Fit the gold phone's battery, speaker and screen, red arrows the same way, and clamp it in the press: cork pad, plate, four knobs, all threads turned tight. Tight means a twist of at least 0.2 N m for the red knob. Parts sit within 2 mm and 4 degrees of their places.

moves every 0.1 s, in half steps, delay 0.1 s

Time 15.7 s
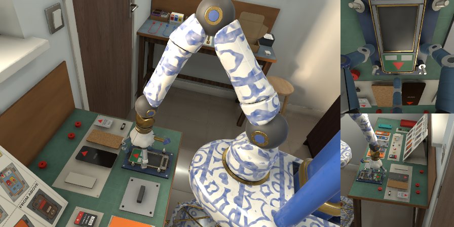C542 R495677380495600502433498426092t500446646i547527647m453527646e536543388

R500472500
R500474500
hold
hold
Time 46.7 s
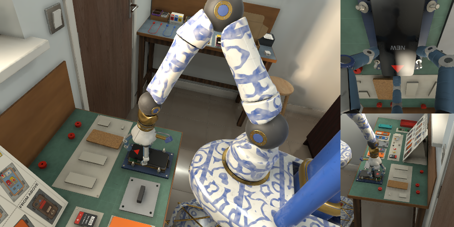C542 R495674380492600503433497425074t500455646i540524646m462521646e540541389

hold
hold
R500506500498500500500
R500512500498502500500
R500514502
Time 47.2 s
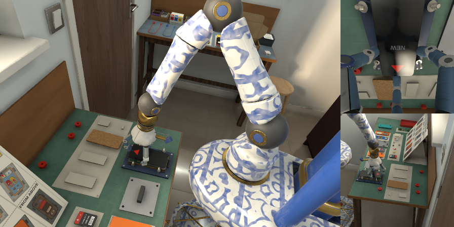C542 R495675380492600503433496426074t500455646i540524646m462521646e539542389

R502510500m502500500
R500504500
hold
hold
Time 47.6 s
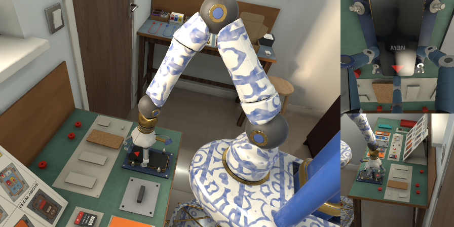C542 R495677380492600503433496426074t500455646i540524646m462522646e538543389

hold
Rt500503500i497497500m500499500
Rt500499500i499500500m500499500
Ri501500500m499501500
Rt500499500i502501500m498501500
Rt500498500i502501500m498502500
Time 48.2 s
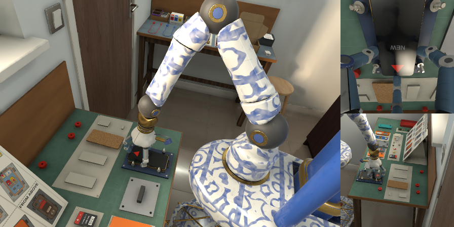C542 R495677380492600503433496426076t500454646i541524647m462522646e538543389

Rt500497500i503501500m497502500
Rt500494500i505502500m494504500
Ri503501500m494503500
hold
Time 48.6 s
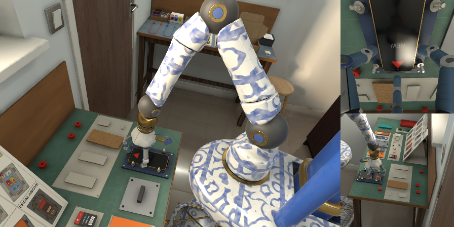C542 R495677380492600503433496426085t500449647i545526647m457525646e538543389

hold
R500496500
R500490500
R500482500
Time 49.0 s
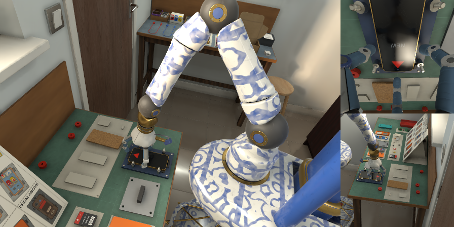C542 R495676380492600503433496426089t500447647i546526647m455526646e538543389

R500472500
R500476500e524490508
R500488500e512496508
hold
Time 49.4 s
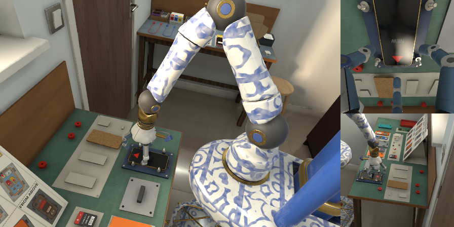C542 R495671380492600503433497426089t500447647i546526647m454526646e542541390

R500500500
hold
R498496502
R496490503500500502500
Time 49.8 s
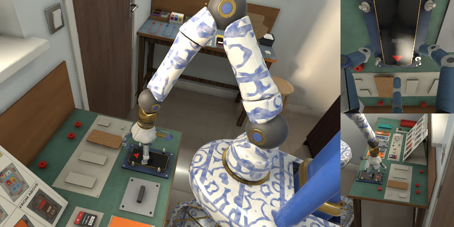C542 R495671380492600503433497426089t500447647i546526647m454526646e542540390

R489484506501500506500
R477480510502500510500
R464480516504500513500
R453482522507502517500
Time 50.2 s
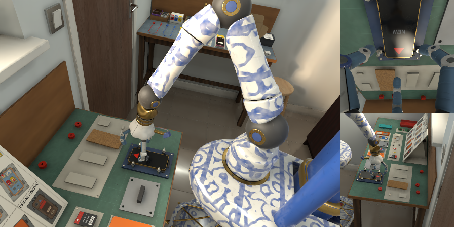C542 R490667382485599504433493426089t500447647i546526647m454526646e544538389

R440488529506502521500
R429492535506502521500
R422496540504502513500
R416500541
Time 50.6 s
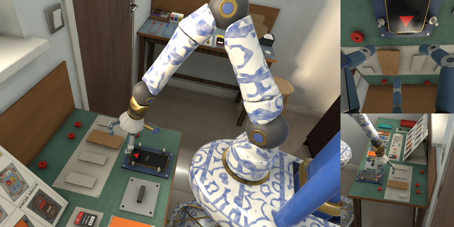C542 R477665388473596508433488426089t500447647i546526647m454526646e542539387

R412506544499502492500
R410512542494502479500
R419520538491502471500
R432528530491502469500
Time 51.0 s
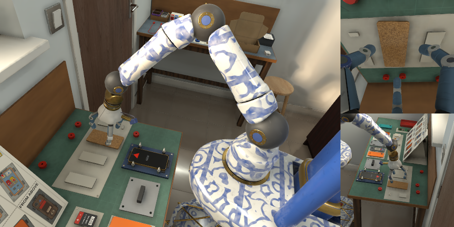C542 R456668399487599505431494428089t500447646i546526647m454526646e530558401

R451532521492500475500
R472532513495500485500
R487524508499500494500
hold
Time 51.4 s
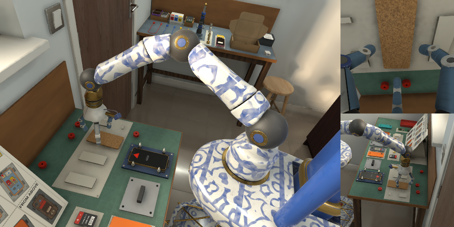C542 R449674401501600500431501428089t500447646i546526647m454526646e521574401

R498502502
hold
hold
R500510500
R500520500
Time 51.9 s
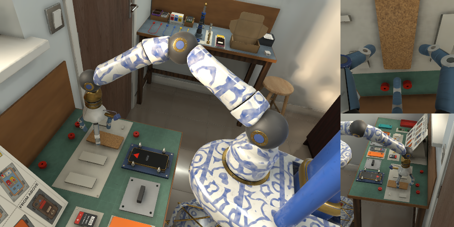C542 R449675402500600500431501428089t500447646i546526647m454526646e521574401

R500520498
R500516500
R500514500
R500510500
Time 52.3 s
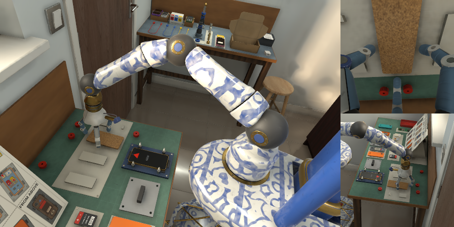C542 R449679402500600500431501428089t500447646i546526647m454526646e519577401

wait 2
R500500500
hold
Rt500503500i498499500m503499500
Rt500509500i493496500m508496500
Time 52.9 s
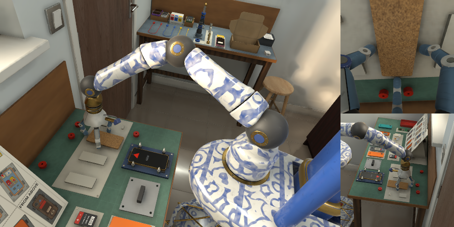C542 R449680402500600500431500428089t500447646i546526647m454526646e519577401

Rt500502500i498499500m503499500
Rt500505500i493496500m507496500
Rt500503500i497498500m503498500
Rt500505500i496498500m504497500
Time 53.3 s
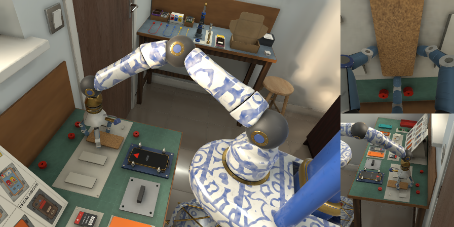C542 R449680402500600500431500428077t500453647i540523647m461523646e519577401

Rt500501500i498499500m501499500
Rt500504499i494496499m505497499
Rt500505499i492495499m507496499
R500494500t500506499i492494498m508496499
R500488500t500506499
R500482500i493495499
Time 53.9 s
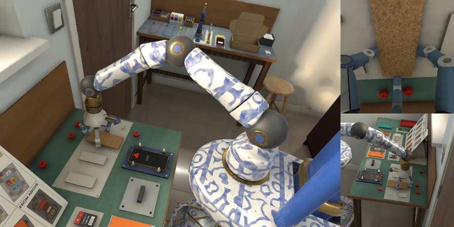C542 R449680402500600500431500428072t500455646i539523647m463521646e519577401

R500480500m506497499
R500484500e507496505
hold
hold
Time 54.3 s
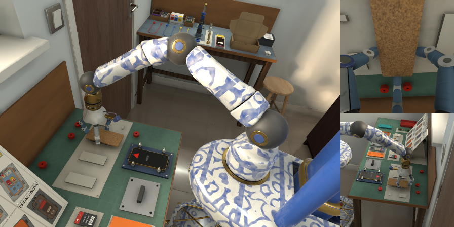C542 R449676402500600500431500428072t500455646i539523646m463522646e520575401

hold
R502490500
R504480499500500502500
R511468494501500506500
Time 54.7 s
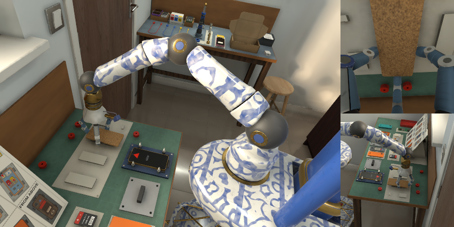C542 R449675402500600500431500428072t500455646i539523647m463522646e521573402

R521458490504500513500
R539454481508500523500
R558456472509498529500
R577462464509498531500
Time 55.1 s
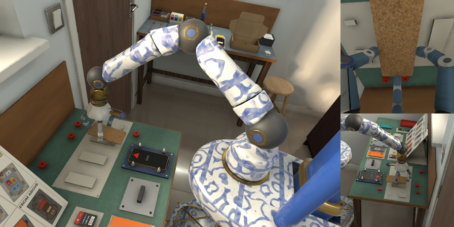C542 R455666399487599505431494428072t500455646i539523647m463522646e532555400

R592472458509498527500
R599484452502496514500i493494499
R599496450498496498500
R593510453493496481500e532480497
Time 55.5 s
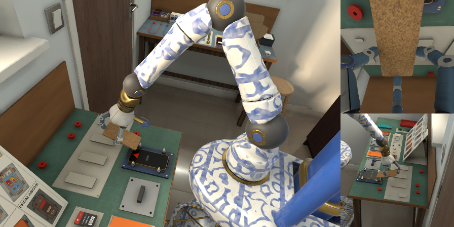C542 R475661390470595509434487426072t500455646i539522647m464522646e545537386

R588522456491496469500e517504526
R573536463490498467500e496520533
R556546470491498471500e477528530
R531548480493498483500e469530522
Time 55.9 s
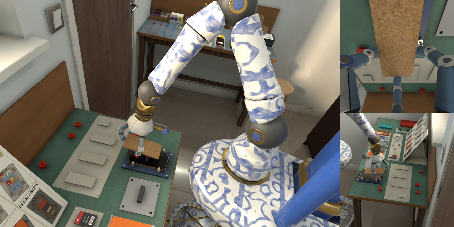C542 R493666381489599503434495425072t500455646i539522647m464522646e545539391

R513542492
R504526497
R502508500500500498500
hold
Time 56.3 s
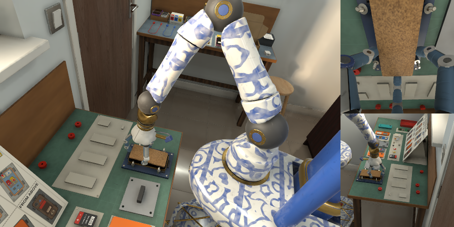C542 R496674379494600501434497425072t500455646i539522647m464522646e541543392

hold
R500508500
R500516502
R500514502
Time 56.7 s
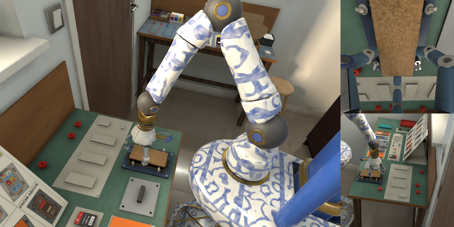C542 R496675379494600501434497425072t500455646i539522647m464522646e539544392

R500508500
R500504498
hold
R500500500m505496500
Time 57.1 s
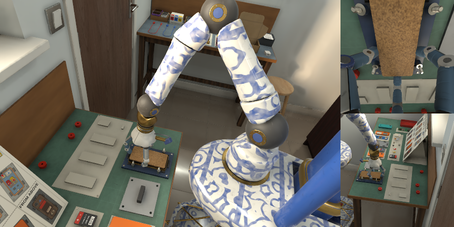C542 R496677379494600501434497425072t500455646i539522647m464522646e538544392

hold
Rt500505499i494496499m504497499
Rt500502500i498498500m501499500
Rt500499500i501500500m500501499
Rt500499500i501501500m499501500
Rt500498500i502501500m498501500
Rt500498500i502501500m498501500
Rt500494500i505503500m494504500
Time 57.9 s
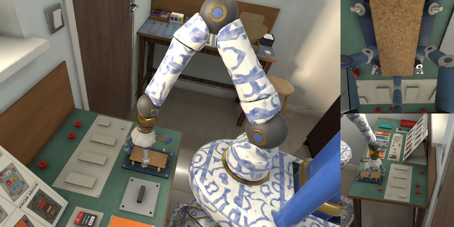C542 R496677379494600501434497425076t500453646i541523647m462522646e538544392

Rt500495500m493504500
hold
hold
R500498500
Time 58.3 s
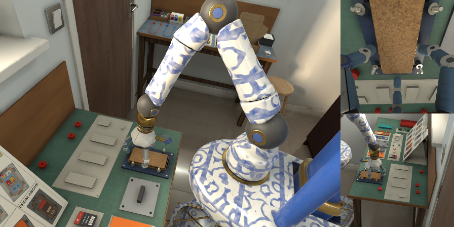C542 R496677379494600501434497425088t500448646i545526647m455526646e538544392

R500492500
R500486500
R500476500
R500472500
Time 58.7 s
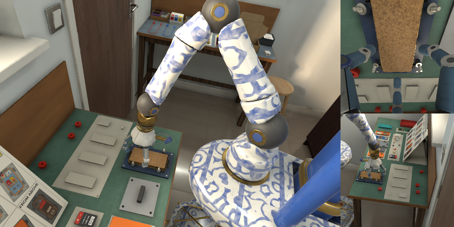C542 R496675379494600501434497425089t500448646i545526647m455526646e540543392

R500480500
hold
hold
hold
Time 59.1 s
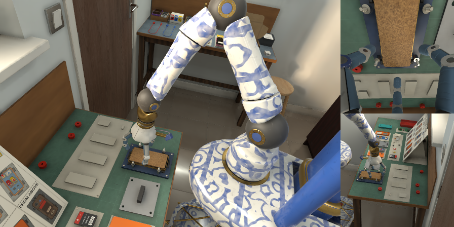C542 R495671379494600501434497425089t500448646i545526647m455526646e543541392

R501494496500496502500t500503500i498499500m502498500
R500488490503490504500t500509500i493496500m507495500
R503484479503476508500t500512500i490494500m510494500
R504484465506460509500t500512500i490494500m511494500
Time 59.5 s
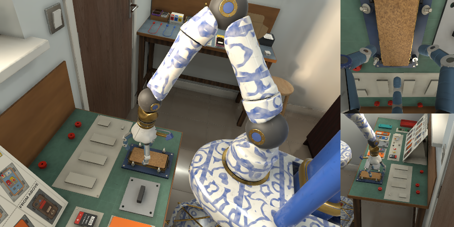C542 R496670378493600502437497423084t500451646i544525647m457525646e543540391

R507486448508444511500t500512500i490494500m510494500
R507488434510430512500t500510500i490494500m510494500
R507492426512420508500t500503499i495497499m504498499
R508496419511412502500t500501500i499500500m501500500e487500486
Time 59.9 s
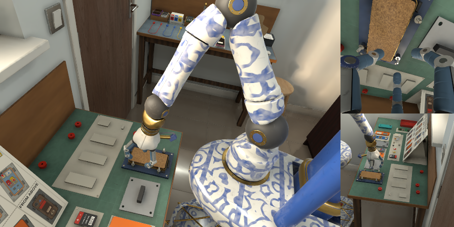C542 R496667366483599503480499402052t500467646i530517647m470517646e544535381

R508502419509410494500i499500500m501500500
R506504420508410488500t500505500i495497499m505497499
R505510424507416483500t500501500i498499500m501499500
R505514432504426479500t500501500i498499500m501499500
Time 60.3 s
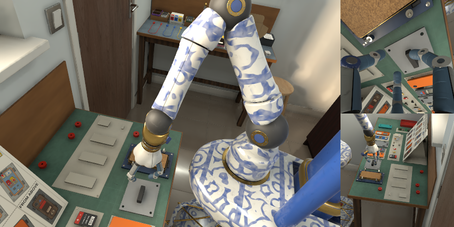C542 R498667348488599500546505412047t500469646i527516646m473516646e537540383

R504518451503444483500t500504499i495497499m505497499
R502520467502464487500t500501500i499499500m501500500
R501514484501482494500t500504499i495497499m505497499
Rt500498501i503502501m498501501
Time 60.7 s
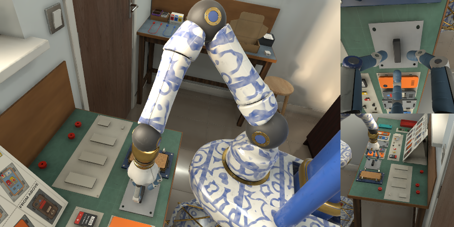C542 R499671339501600501575500434041t500471646i524514646m475514646e528549384

hold
Ri503502501
R500502500
R498510502
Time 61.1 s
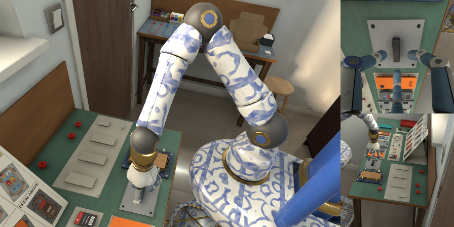C542 R499671339501600501576500435045t500469647i526515647m474515646e528549384

R498518502
R498522500502500500500
R500520500
R500518500
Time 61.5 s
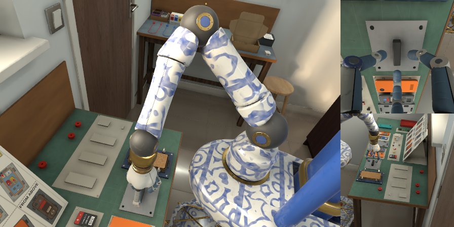C542 R499675339501600501576500435045t500469647i527515647m474515646e525551383

R500514500
R500512500
R500510500
R500506500
